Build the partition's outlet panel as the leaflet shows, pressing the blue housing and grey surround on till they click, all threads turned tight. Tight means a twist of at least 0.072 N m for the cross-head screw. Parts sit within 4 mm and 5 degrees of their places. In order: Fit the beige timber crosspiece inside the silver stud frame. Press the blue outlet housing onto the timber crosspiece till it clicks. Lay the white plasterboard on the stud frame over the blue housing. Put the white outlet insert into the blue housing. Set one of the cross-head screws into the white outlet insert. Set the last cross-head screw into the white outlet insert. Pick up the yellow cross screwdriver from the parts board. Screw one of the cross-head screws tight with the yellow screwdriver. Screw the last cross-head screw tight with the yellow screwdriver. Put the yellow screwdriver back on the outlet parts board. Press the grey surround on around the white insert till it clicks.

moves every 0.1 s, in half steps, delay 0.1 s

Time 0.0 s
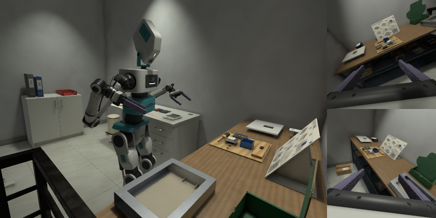C513 R479553459588546508514491401128e391580492 L558571638566542438426523437128e448577667

hold
B500500504
B500500516
B500500531
R502500500 L500500502 B500500545
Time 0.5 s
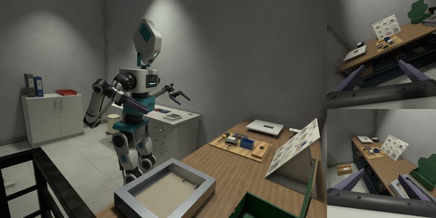C513 R483553460588546511517491402128e393580490 L556571641568542440428523435128e446577667

B500500557
R502500500 B500500565
L500500502 B500500568
B500500568
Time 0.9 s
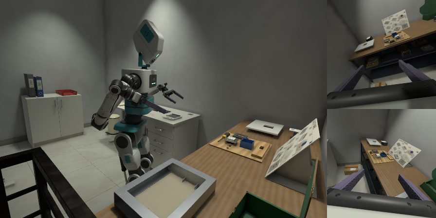C513 R504553469585546527535491407128e408580483 L542571660578542453441523423128e430577666

B500500565
B500500559
L500500498 B500500548
B500500535
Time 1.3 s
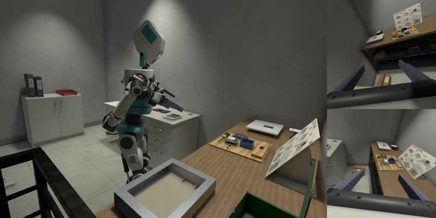C513 R523553482578546543552491415128e427580477 L524571677585542469457523413128e413577661

R498500500 B500500520
L502500499 B501500507
R499500498 B507500500
B517500499
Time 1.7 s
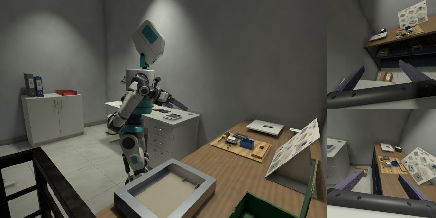C513 R528553486575546547557491418128e434580476 L519571681587542473462523411128e407577658

B528500500
B537500500
B545500500
B552500500
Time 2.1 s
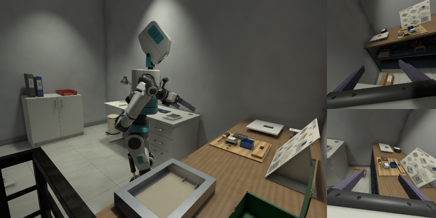C513 R541553487576546547556491418128e445580477 L533571682587542473461523411128e418577659

B558500500
B562500500
B565500500
B566500500
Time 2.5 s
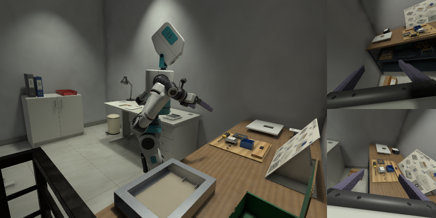C513 R568553489576546547556491418128e470580478 L559571684587542473461523411128e443577661

B565500501
B563500501
B560500500
B556500500
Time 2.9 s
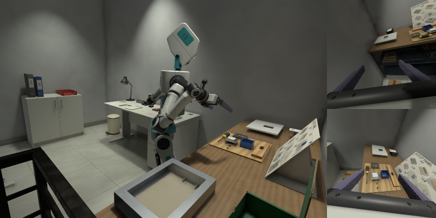C513 R597553491575546547557491418128e500580480 L588571686587542473461523411128e472577663

B549500500
B541500500
B533500500
B524500500
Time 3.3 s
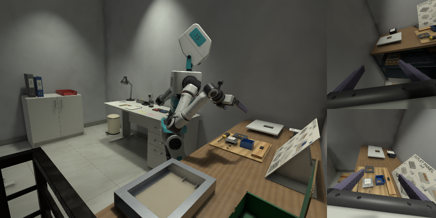C513 R618553492575546547557491418128e522580482 L609571687587542473461523411128e495577665

B514500500
B504500499
B500500492
B499500482
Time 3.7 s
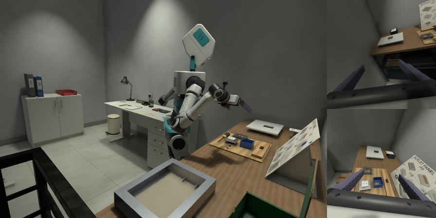C513 R622553492576546547556491418128e529580482 L614571687587542473461523411128e502577665

B500500471
R500500500 L502500499 B500500461
R498500500 B501500451
R498500500 L500500498 B501500443
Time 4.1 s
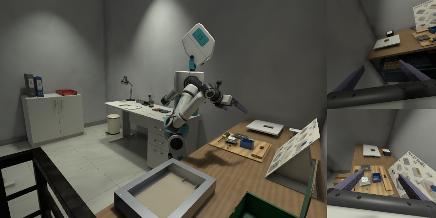C513 R612553485580546539548491413128e520580484 L624571679584542465452523415128e508577668

B500500436
B500500430
R498500500 L500500500 B500500426
B500500424
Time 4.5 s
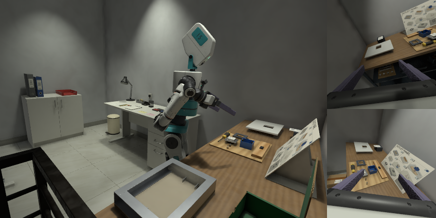C513 R591553472586546522529491405128e502580490 L643571660574542448436523427128e526577673

B500500423
B500500424
B500500427
R500500500 B500500432
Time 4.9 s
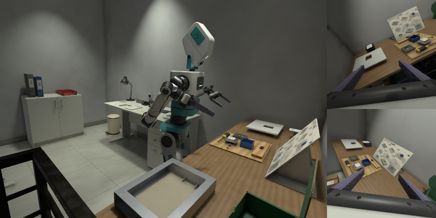C513 R564553463589546501506491401128e481580502 L658571634560542432421523444128e548577674

B500500437
B500500444
B500500453
R502500500 B500500462
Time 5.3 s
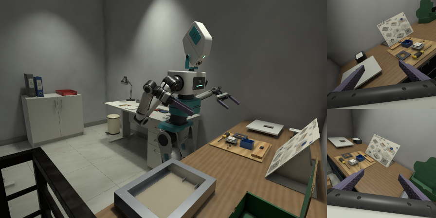C513 R541553461587546484487491401128e466580515 L666571611546542422411523460128e566577671

L500500502 B500500472
B500500484
R502500499 L499500504 B500500494
hold
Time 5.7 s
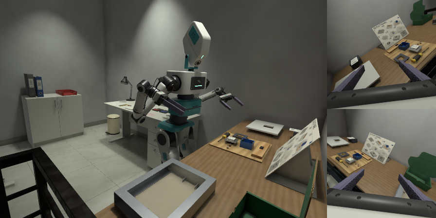C513 R532553461586546478480491403128e461580522 L668571602541542419409523466128e574577668

hold
hold
R503502497500500500460
R520508486500500500460
R542518471500502500460
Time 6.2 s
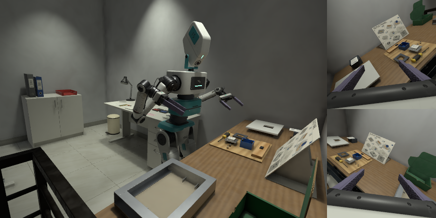C513 R533553461586546478480491403128e461580522 L668571602541542419409523466128e574577668

R565528452501502502460
R583534438501504502460
R591538431501506502470
R591538429501506504500
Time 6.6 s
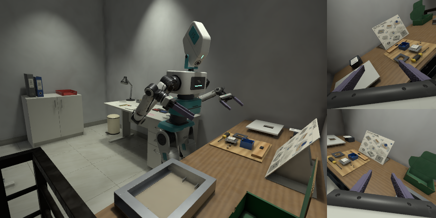C513 R547559451585547477479492403061e462579513 L668571602541542419409523466128e574577668

R591536429499506504500
R589536429500506502500
R590534427501508502500e547490425
R589530423501508504500e558490423
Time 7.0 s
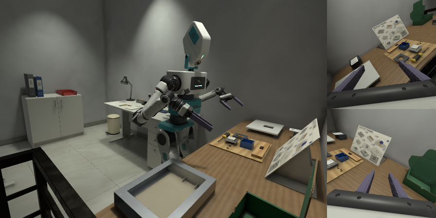C513 R567567436583550475476492403052e467576496 L668571602541542419409523466128e574577668

R588524418501508504500e567486426
R585516422501508504500e576486432
R583502446501508504500
R583494479503510503500
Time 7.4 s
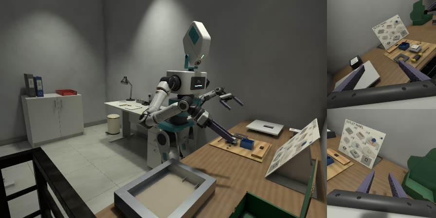C513 R587573419580553472471492405052e482573479 L668571602541542419409523466128e574577668

R585502523503510505500
R586516560503510505500
R586524578503510505500e571532519
R583528582503510505500e578534527
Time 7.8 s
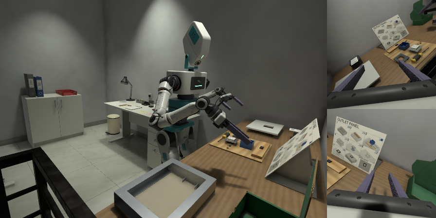C513 R605574422576557468465494407052e498574474 L668571602541542419409523466128e574577668

R581530583503510505500e578530527
R579530583505510505500e581524532
R579530583507510506500
R578530585507510506500e571496511
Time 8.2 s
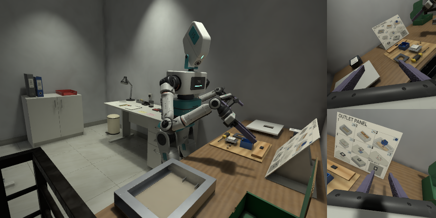C513 R624581440570561464458495409052e515581481 L668571602541542419409523466128e574577668

R576532584504510507500e552460463
R573532579504510507500e553432441
R571536579507510506500e569428455
R573536581509512506500e586438484
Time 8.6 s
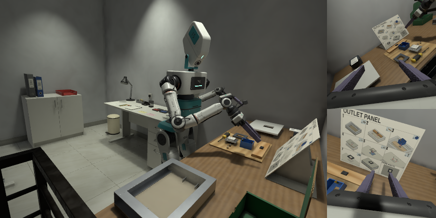C513 R641587459564566461451496413052e530573476 L668571602541542419409523466128e574577668

R572536583509512506500e598452513
R574536586511512507500e600462537
R574540586511512507500e600456547
R570542585509512506500e596444552
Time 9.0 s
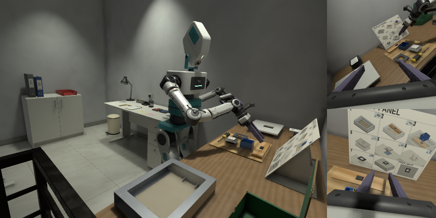C513 R658596477556571459442498418052e551562478 L668571602541542419409523466128e574577668

R559540570509510506500e580448552
R545536552507508504500e560462549
R527528533505504503500e535476533
R513518515e515488514
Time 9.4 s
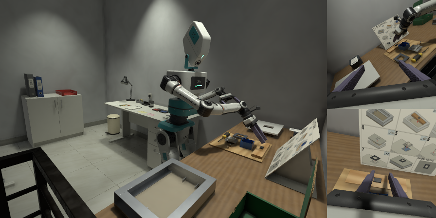C513 R671604493549576457435499424052e569552490 L668571602541542419409523466128e574576668

R503510505502500499500e504496501
Re500500498
hold
hold
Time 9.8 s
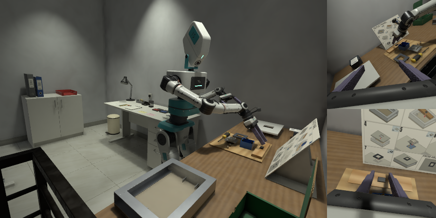C513 R672607495549576458435500424052e571550492 L668571602541542419409523466128e574577668

hold
R497514497e501496496
R493528496500502502500e502494499
R495528497e502494500
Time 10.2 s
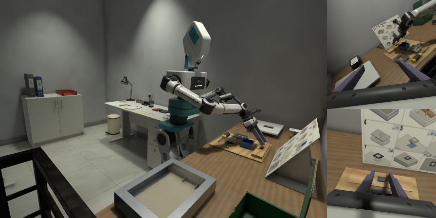C513 R672609494549576458435500424052e571550492 L668571602541542419409523466128e574577668

R498520500e502496500
R500516500e500496500
R500512500e504494501
R500508500e502492499
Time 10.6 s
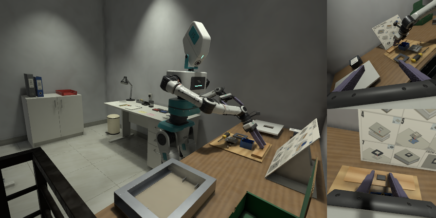C513 R671614494548577458434499425052e572549492 L668571602541542419409523466128e574577668

R500504500e502492499
Re500494498
hold
R500502500
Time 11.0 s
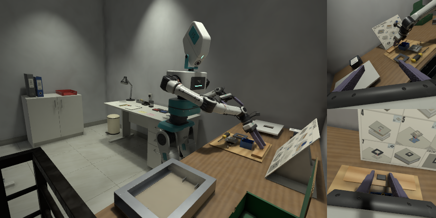C513 R671614494548577458434499425052e572547492 L668571602541542419409523466128e574577668

R500502500502500500460
R500500502502500500460
R500500500500500500460
R500500500500500500460
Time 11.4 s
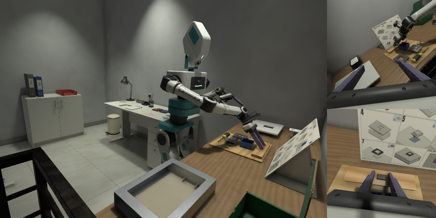C513 R671614494548577458434500425038e572547492 L668571602541542419409523466128e574577668

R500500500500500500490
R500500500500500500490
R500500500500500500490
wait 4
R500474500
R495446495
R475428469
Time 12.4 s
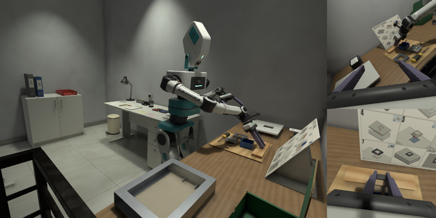C513 R671613494548577458434500425033e572546491 L668571602541542419409523466128e574577668

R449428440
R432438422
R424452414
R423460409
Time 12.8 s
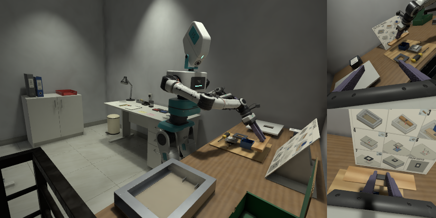C513 R662598483548577458435500424033e563540476 L668571602541542419409523466128e574577668

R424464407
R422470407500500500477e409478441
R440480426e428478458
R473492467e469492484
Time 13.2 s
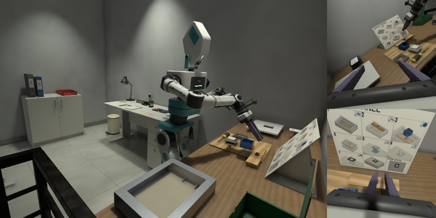C513 R645589463549577458435500424023e543535460 L668571602541542419409523466128e574577668

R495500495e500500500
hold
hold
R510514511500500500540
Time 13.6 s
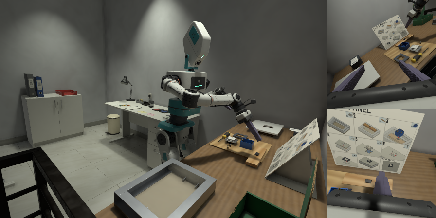C513 R641588459549577458435500424000e539534458 L668571602541542419409523466128e574577668

R524532526500500500540
R537552542500500500540
R542562549498500500540
R531562540498502500540
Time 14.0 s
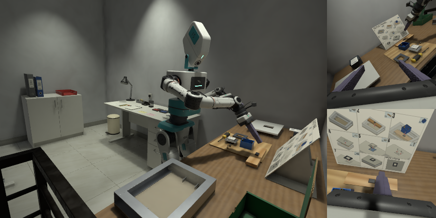C513 R646595464549577458435500424000e545538462 L668571602541542419409523466128e574577668

R520552527500500500537
R509536513
R501520504500500498500
R500508502
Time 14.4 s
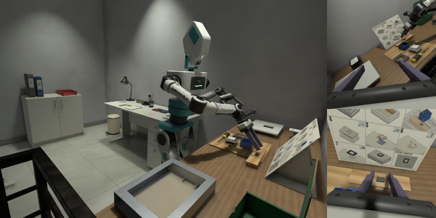C513 R651606471548577458434500425052e551544468 L668571602541542419409523466128e574577668

R500502500
hold
hold
hold
R500512498
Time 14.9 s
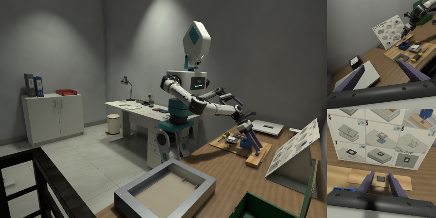C513 R651607471549576458434500425052e551545468 L668571602541542419409523466128e574577668

R499524498
R498526500500498502500
R500520500
R500514500500500500500
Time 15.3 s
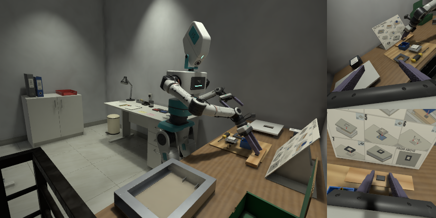C513 R651612470548577458435500424052e551546468 L668571602541542419409523466128e574577668

R500512500
R500510500
R500506500
hold
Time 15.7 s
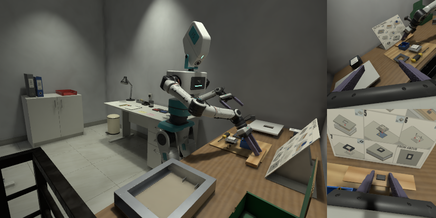C513 R651614470548577458435500424052e551548469 L668571602541542419409523466128e574577668

hold
R500500500500500500460
R500500500500500500460
R500500500500500500460
R500500500500500500460
R500500500500500500490
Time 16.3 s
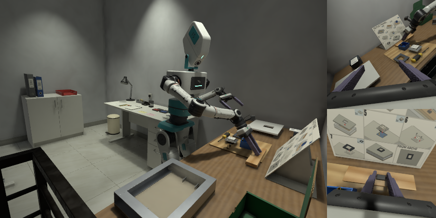C513 R651614470548577458435500424033e551548469 L668571602541542419409523466128e574577668

R500500500500500500490
R500500500500500500490
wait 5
R500474500
R495446495e497470485
R476430472e473458467
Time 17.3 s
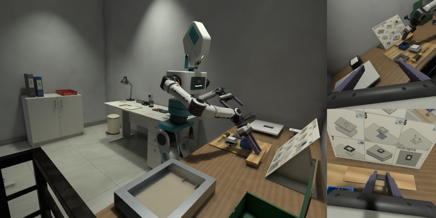C513 R651611470548577458435500424033e551547469 L668571602541542419409523466128e574577668

R452428445e442456451
R434438424
R426450414
R425460412
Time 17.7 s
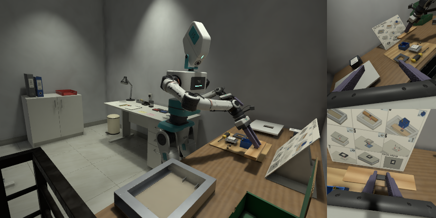C513 R639597457549577458435500424033e539538459 L668571602541542419409523466128e574577668

R425464410
R424468407e409470478
R424472407e413468485
R426480406
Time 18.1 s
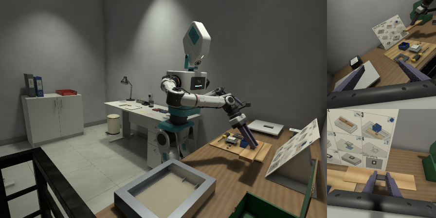C513 R622589437549577458435500424033e518532452 L668571602541542419409523466128e574577668

R429486403
R427498400
R426508404
R418510412
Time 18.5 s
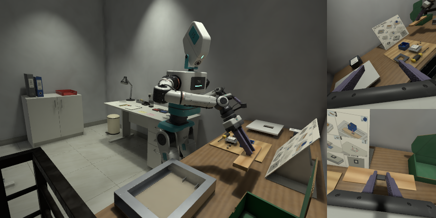C513 R606587416548577458435500424033e501529452 L668571602541542419409523466128e574577668

R407510424
R397510434
R393508441e429482522
R389508449
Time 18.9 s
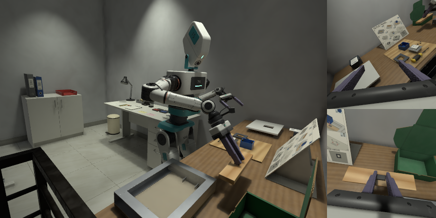C513 R585590399549577458435500424033e485527455 L668571602541542419409523466128e574577668

R388506454
R387506458
R384504460
R384504462
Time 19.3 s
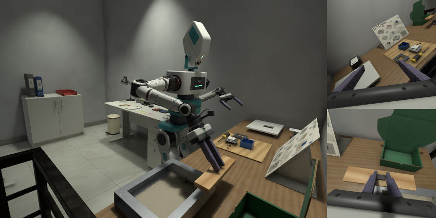C513 R560591389549577458435500424033e470524462 L668571602541542419409523466128e574577668

R383504466
R385506466
R389510467
R406518473
